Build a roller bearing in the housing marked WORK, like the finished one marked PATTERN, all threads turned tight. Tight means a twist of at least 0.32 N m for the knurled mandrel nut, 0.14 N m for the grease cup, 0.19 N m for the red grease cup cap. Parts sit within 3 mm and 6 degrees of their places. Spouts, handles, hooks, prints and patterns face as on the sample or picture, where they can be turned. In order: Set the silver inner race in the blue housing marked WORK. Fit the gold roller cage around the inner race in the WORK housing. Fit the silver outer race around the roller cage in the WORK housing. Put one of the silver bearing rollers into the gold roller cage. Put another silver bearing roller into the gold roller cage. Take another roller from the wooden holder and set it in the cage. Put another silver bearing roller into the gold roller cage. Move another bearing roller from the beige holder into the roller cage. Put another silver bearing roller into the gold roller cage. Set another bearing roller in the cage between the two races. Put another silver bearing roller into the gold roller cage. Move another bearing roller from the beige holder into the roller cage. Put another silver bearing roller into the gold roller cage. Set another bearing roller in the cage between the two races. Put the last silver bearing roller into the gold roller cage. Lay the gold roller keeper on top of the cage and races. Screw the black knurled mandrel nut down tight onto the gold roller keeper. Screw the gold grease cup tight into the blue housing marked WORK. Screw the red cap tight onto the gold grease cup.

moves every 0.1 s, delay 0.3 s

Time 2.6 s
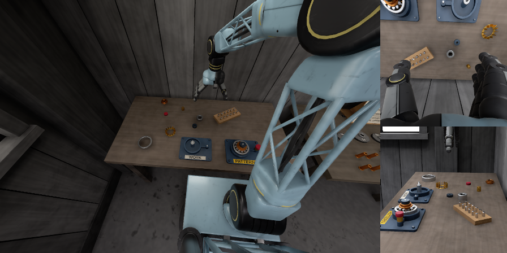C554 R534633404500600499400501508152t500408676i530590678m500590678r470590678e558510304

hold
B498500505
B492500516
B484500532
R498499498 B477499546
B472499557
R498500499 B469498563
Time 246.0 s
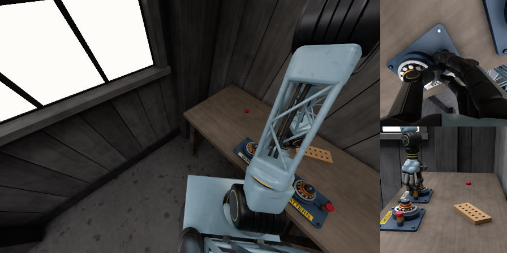C554 R623693330499600499507499400000t500495672i530486667m500515676r470493671e571521325

R516497500500501499500t500490501i500529510m500504500r500524506
Rt500478504i500537511m500511501r500530506
Rt500475504i500537511m500513501r500523503
Rt500478503i500533509m500511501r500518502
Rt500488501i500518503r500510501
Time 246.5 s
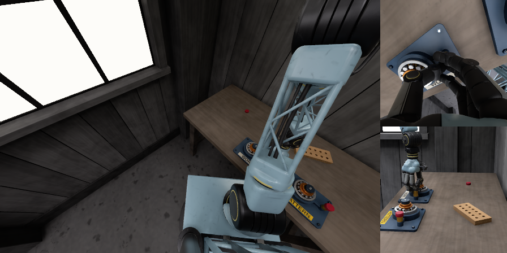C554 R623693330499600499507499400000t500493672i530487667m500515677r470499674e571521325

R498500500t500497500i500507501m500501500
Rt500502500i500501500m500498500
hold
hold
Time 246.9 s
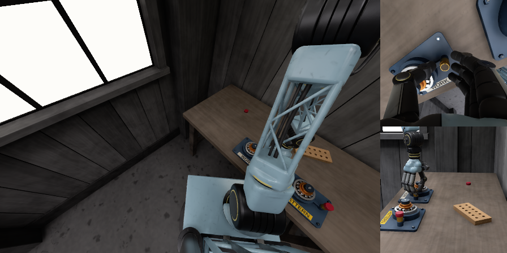C554 R626692330500600499507499400037t500469676i530526678m500529678r470525678e571521325

hold
hold
R500491500t500498500i500501500m500502500r500502500
R500482504500498500500t500495500i500504500m500505500r500505500
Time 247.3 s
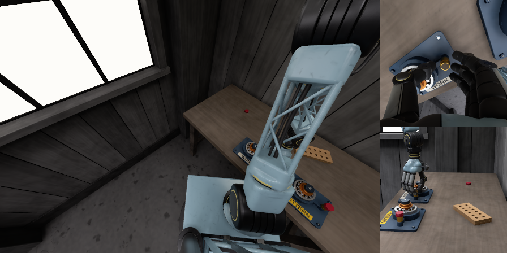C554 R626692330500600499506499400034t500470676i530528678m500528678r470527678e571521325

R500480519500492500500
R500485536500483500500
R501493549500471500500
R500499553500462500500
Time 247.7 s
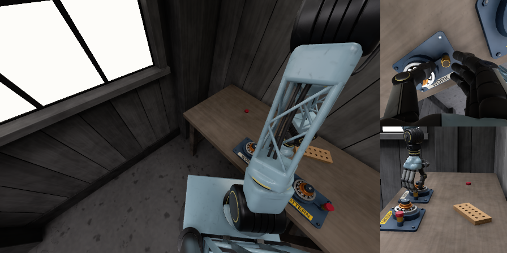C554 R626687332500600499509499400039t500468676i530530678m500530678r470530678e568519323

R500501555501457500500
R500502556501456500500
R501502555501456500500
R500502555501456500500
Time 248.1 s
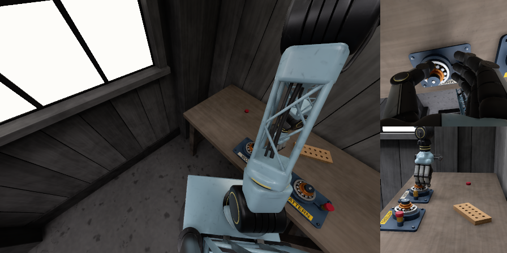C554 R626685352500600498553499415043t500466676i530532678m500532678r470532678e564520325

R501502555501456500500
R501502555501456500500
R501502555501456500500
R501501555501456500500
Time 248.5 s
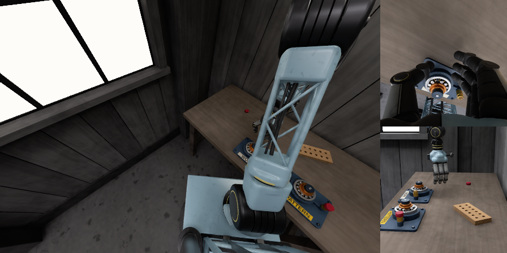C554 R626686376500600499594499466043t500465676i530532678m500532678r470532678e567525332

R500502554501456501500
R500502555501456501500
R501502555501456500500
R501502555501456500500
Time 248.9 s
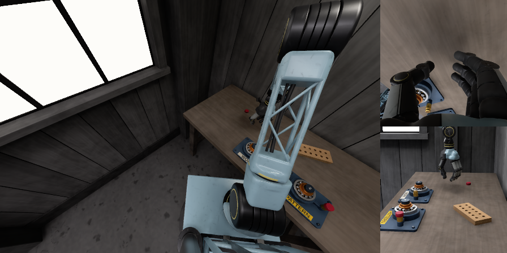C554 R626687397500600499597500523043t500465676i530532678m500532678r470532678e573531340

R500503554500456500500
R501506553500458500500
R501513546501467500500
R500521536501477500500e509529521
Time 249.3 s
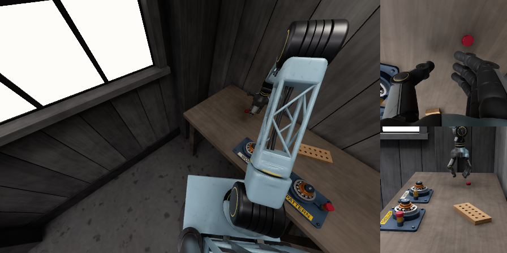C554 R626688424500600498555502584043t500465676i530532678m500532678r470532678e582540348

R500523521501488500500
R499521509501496500500
R500512501
hold
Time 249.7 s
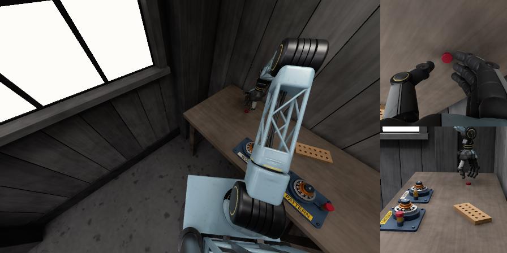C554 R626695442500600498513502599043t500465676i530532678m500532678r470532678e588554357

hold
hold
R501506499
R501513499
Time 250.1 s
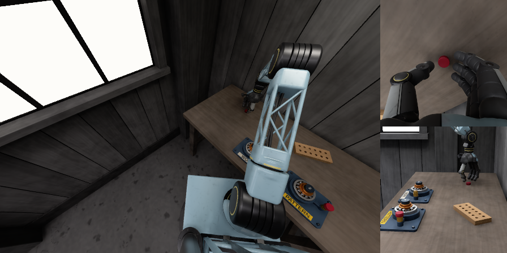C554 R626699443500600498512502599043t500465676i530532678m500532678r470532678e589558360

R501515499
R500512500t500502500i500498500m500498500r500498500
R500506500t500505500i500494500m500494500r500495500
Rt500509500i500491500m500491500r500491500
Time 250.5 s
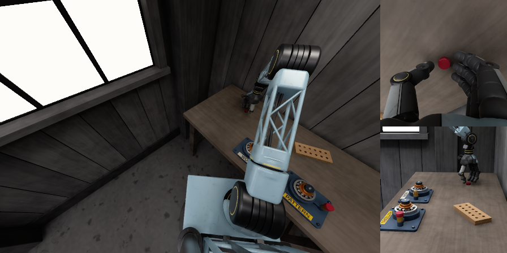C554 R627703442500600498512502599043t500465676i530532678m500532678r470532678e589559361

Rt500511500i500493500m500489500r500489500
Rt500505500i500494500m500494500r500495500
Rt500499500i500495500m500499500r500495500
Rt500504498i500498499m500496498r500500499
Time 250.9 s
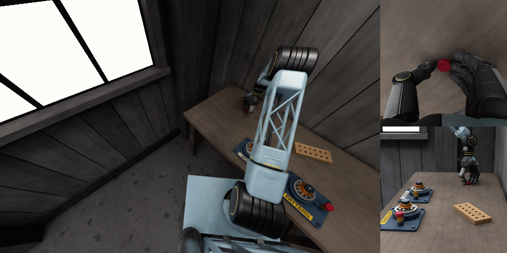C554 R627705442500600499512501599035t500469676i530527678m500528678r470528678e590561362

Rt500509497i500497499m500494498r500498499
R500499500t500513495i500496498m500492497r500497498
R500492500
R500485499t500510497m500490497r500497499
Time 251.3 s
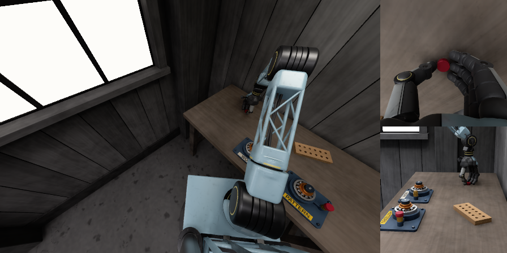C554 R627705442500600499512501599029t500473676i530521678m500525679r470521678e590561362

R500478492500497500500m500488497
R500474484500492500500
R500476469500482500500
R500481457500471499500
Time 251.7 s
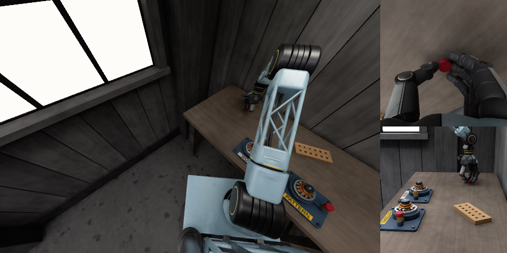C554 R627701442500600499512501599027t500477674i530517676m500527679r470518676e589559361

R500486449500464499500i500499500m500486496r500499500
R500489448500460500500
R500491447499459500500
R500491447499459500500
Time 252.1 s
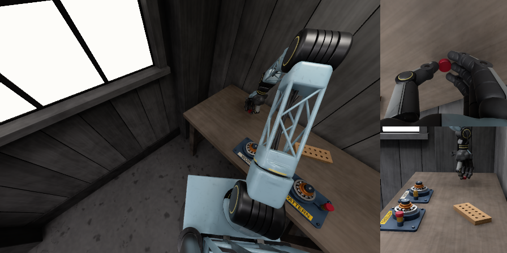C554 R627692428501600500479500598027t500477675i530517676m500527679r470517676e591546350

R499491447499458500500
R500491447499458500500
R501491447499459500500
R500491447499459500500
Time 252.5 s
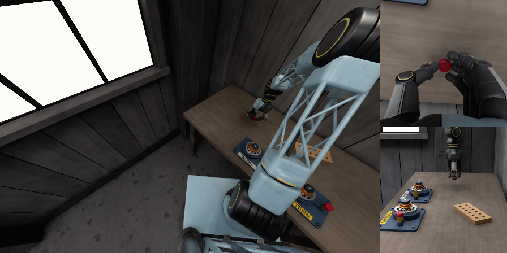C554 R626688407501600501432500573027t500477675i530516676m500527679r470516676e597533333

R500492448499459500500
R500492450499460500500
R500492452498462500500
R500492453498463500500
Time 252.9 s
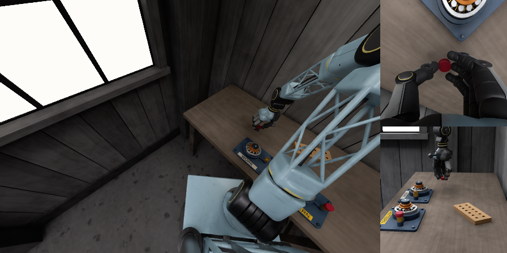C554 R626684385501600501402501519027t500477675i530516676m500527679r470516676e603524315

R500493455499465501500
R500493457499467501500
R500493459499468500500
R500495462499470500500
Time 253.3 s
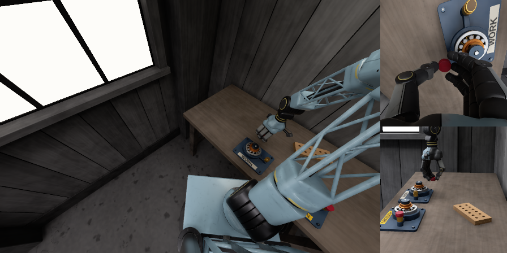C554 R626680361501600501411501455027t500477675i530516676m500527679r470516676e604518298

R500498463499471500500
R500501464499473500500
R500510467499478500500e511502479
R500518472499483500500e525509482
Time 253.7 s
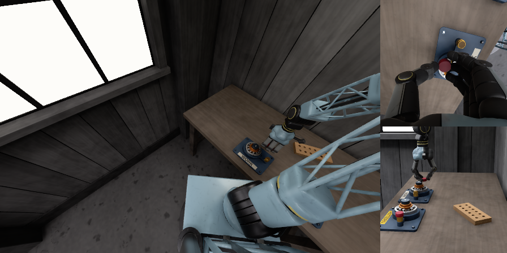C554 R626678344500600500440500420027t500477675i530516676m500527679r470516676e603513283

R501521482499489501500e529512490
R500520492e526512498
R499513498500499500500t500507498m500485495e517509502
Re506503501
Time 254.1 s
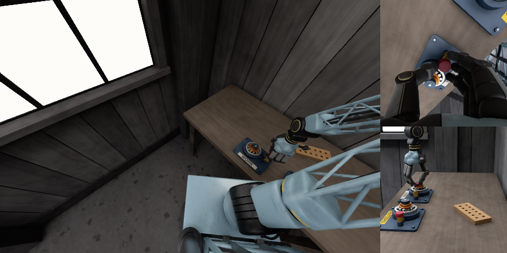C554 R626683331500600500468500405027t500477675i530516676m500527679r470516676e607514274

hold
hold
R501502501497500501500e508505504
R501505502494500501500e516510506
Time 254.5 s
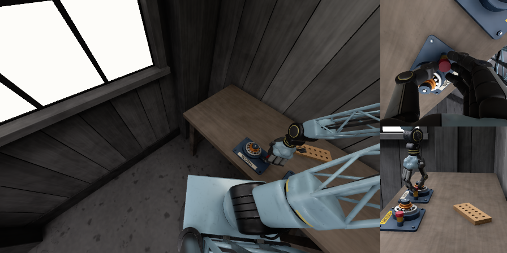C554 R626687330499600500470500405027t500476675i530516676m500527679r470516676e615517274

R501506502e516510504
R500504501499502500500e510506500
R499501499503511499500e497498499
R499500499505522498500
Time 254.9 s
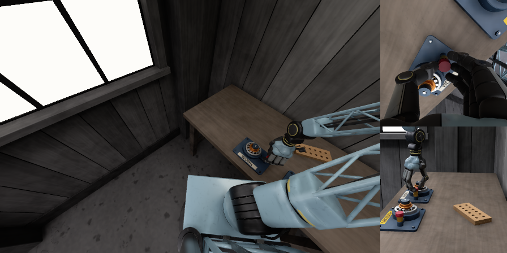C554 R626689330498600495470494405027t500476675i530516676m500527679r470516676e618519275

R500499499504536498500
R500499499502547499500
R500500499500552500500
R500500499500552500500
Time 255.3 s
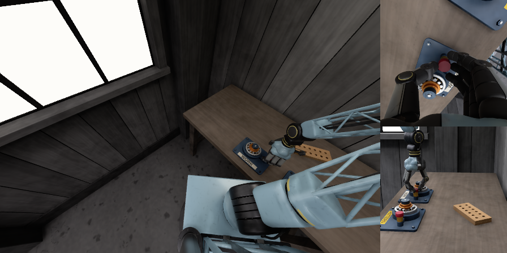C554 R626689330499600499449499414027t500476675i530516676m500526678r470516676e618519275

R500499499500553500500
R500499499500555500500
R500500499500555500500
R500499499500555499500
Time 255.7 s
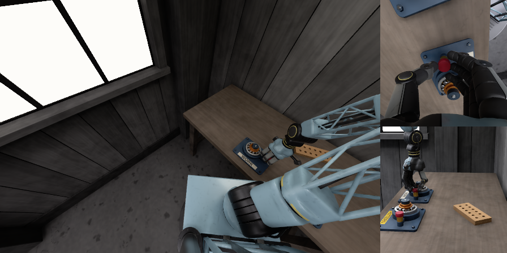C554 R626689329499600500403499474027t500475676i530516676m500526678r470516676e610516281

R499499498500555499500
R499500499500555500500
R499500499500555500500
R499499499500555500500
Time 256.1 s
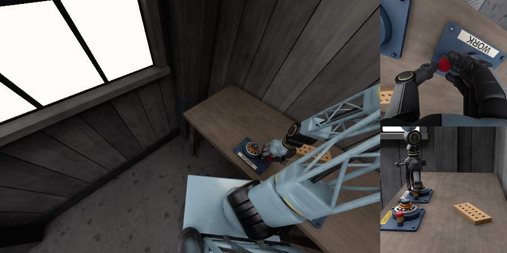C554 R626689329500600500411500545027t500475676i530516676m500526678r470516676e603514287

R498499499500554500500
R499500499500554500500
R499500500500555500500
R498499500500555500500
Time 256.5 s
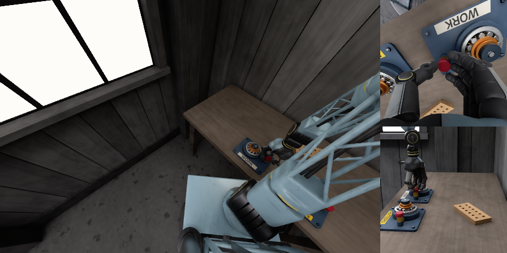C554 R626689328500600500483500599027t500476676i530516676m500526678r470516676e597513293

R498499500500555500500
R499500500500555500500
R499500500500555500500
R499499501500555501500
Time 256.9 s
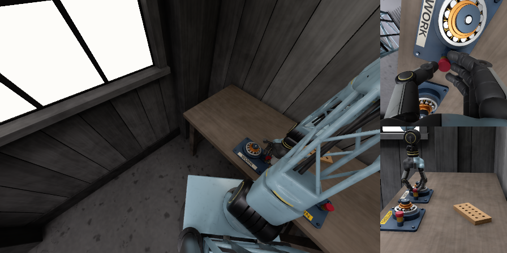C554 R626689328500600500561500580027t500476676i530516676m500526678r470516676e591513299

R499499501500555501500
R499500501500555500500
R499500501500555500500
R500500500500554500500
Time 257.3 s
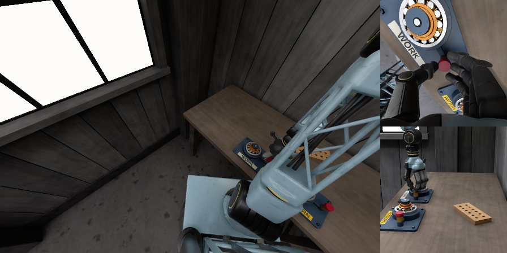C554 R626689329500600500600501509027t500476676i530516676m500526678r470516676e586514304

R500500500500554500500i500499500
R500499500500554500500
R500500500500553500500
R500500500500553500500
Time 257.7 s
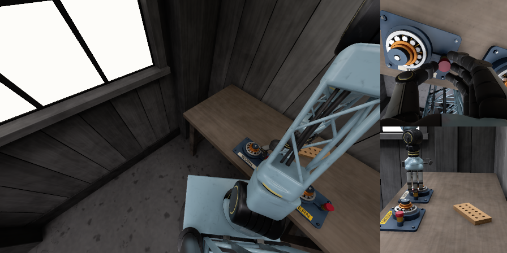C554 R626690329500600500574500433027t500476676i530516676m500526678r470516676e580515311

R500499500500553500500
R500500499500552500500
R500500499500552500500
R500500499500552500500
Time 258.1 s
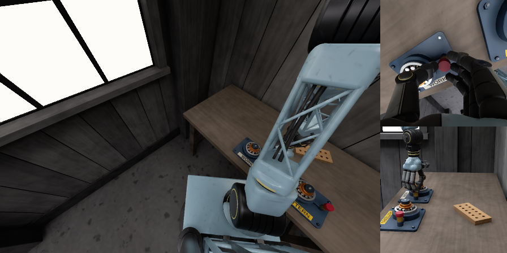C554 R626689329500600500503500400027t500476676i530515676m500526678r470516676e573517318

R500500499500551500500
R500500499500548500500
R499500499500539500500e480514522
R499499499500527500500
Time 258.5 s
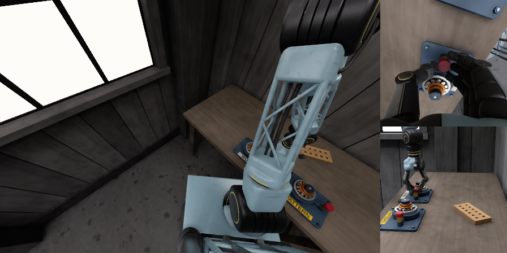C554 R626689329500600499431500427027t500475676i530515676m500525678r470516676e565521327

R499500500500514500500
R500500499
hold
hold
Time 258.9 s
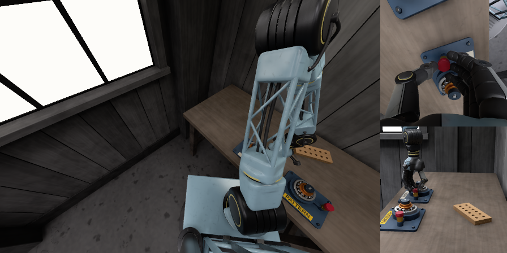C554 R627689329500600499404500470027t500475676i530515676m500525678r470516676e558527335

Rt500507498m500491498
Rt500502499m500497499
Rt500499500m500501500
Ri500501500r500501500
Rt500499500i500502500m500501500r500502500
Rt500499500m500501500
Rt500497500i500504500m500503500r500504500
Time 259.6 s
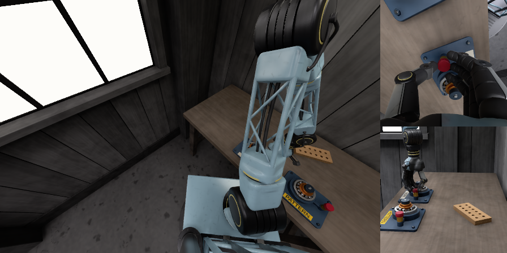C554 R626689329500600499404500471030t500473676i530515676m500526678r470516676e557527336

Rt500493500i500510501m500506500r500510501
Ri500511502m500504500r500510502
Rt500497500i500509502m500502500r500508502
Ri500506501m500499500r500505501
hold
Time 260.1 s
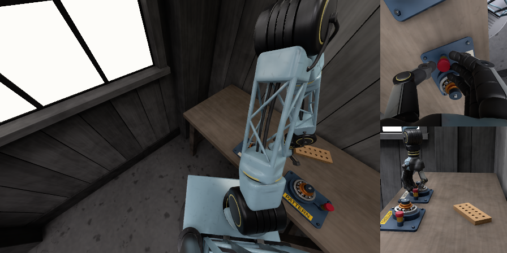C554 R626689329500600499404500471038t500469676i530522677m500530679r470523677e557527336

R500500500500498500500
R500500501500488500500
R500500501500476500500
R500500500500464500500
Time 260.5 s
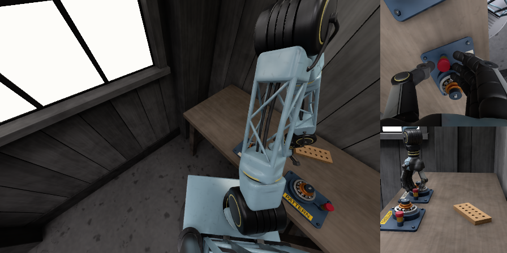C554 R626689329500600499404500471040t500467676i530530678m500531679r470529678e557527336

R499500500499455500500
R499500500499451500500
R499500501500449500500
R500500500500448501500
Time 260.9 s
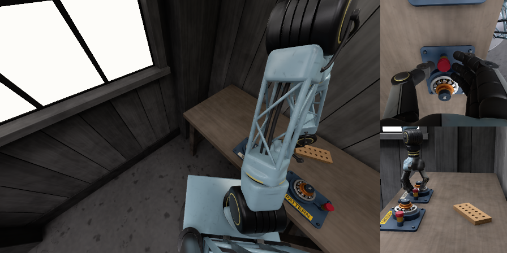C554 R626690329500600499419500442040t500467676i530530678m500530679r470530678e561524331

R500500500500448501500
R499500500500448500500
R499500499500447500500
R500500499500447500500
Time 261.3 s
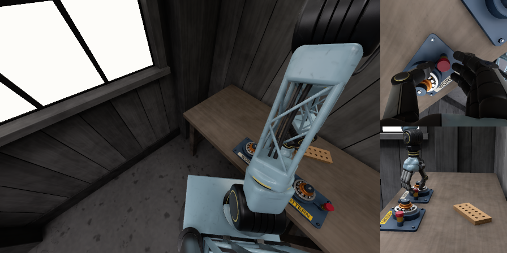C554 R626690329500600499481499402040t500467676i530530678m500530679r470530678e569520324

R500500500500447500500
R499500500500446500500
R499500499500446501500
R500500499500446501500
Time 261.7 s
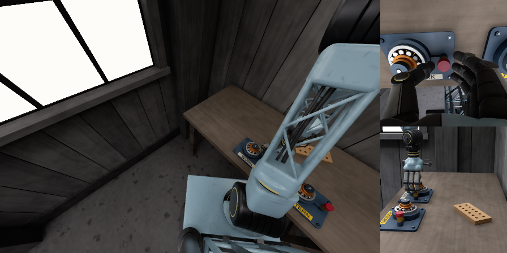C554 R626690329500600499565499424040t500467676i530530678m500530679r470530678e576517316

R501500500500445500500
R500500499500444500500
R500500500500444500500
R501500500500444501500
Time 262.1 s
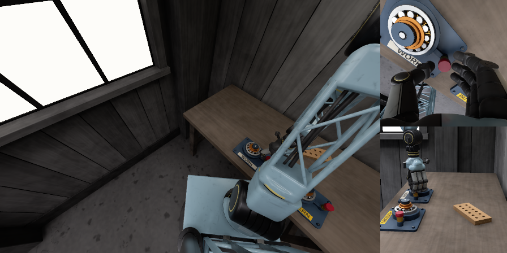C554 R626690329500600499600500496040t500467676i530530678m500530679r470530678e583515309

R500500499500444501500
R500500499500444500500
R500500500500444500500
R501500500500443500500
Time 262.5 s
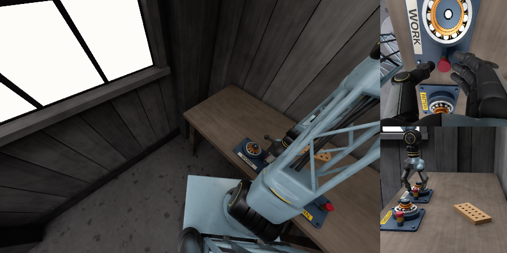C554 R626690329500600499569501572040t500467676i530530678m500530679r470530678e589514303

R501501500500443500500
R500501500500444500500
R500500500500444500500
R501500500500444500500
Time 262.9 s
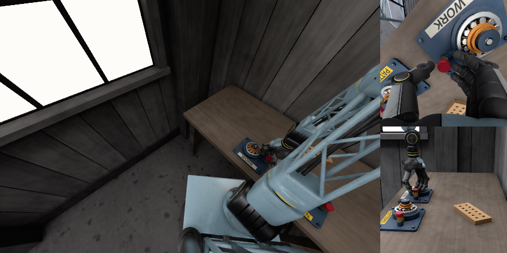C554 R626690329500600499491501600040t500467676i530530678m500530679r470530678e595514297

R501500500500444500500
R500501501499444500500
R499501500499444500500
R500501500500444500500
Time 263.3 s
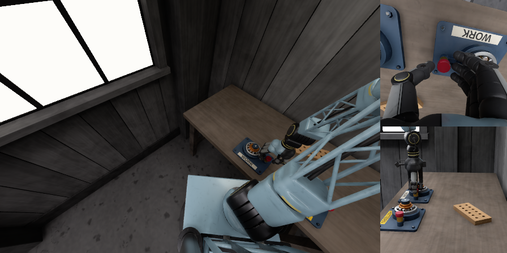C554 R626691329500600500419500559040t500467676i530530678m500530679r470530678e601514291

R500500500500445501500
R500500500500446501500
R500501501500448500500t500502500i500498500m500498500r500499500
R499500500500456500500t500505500i500495500m500494500r500496500
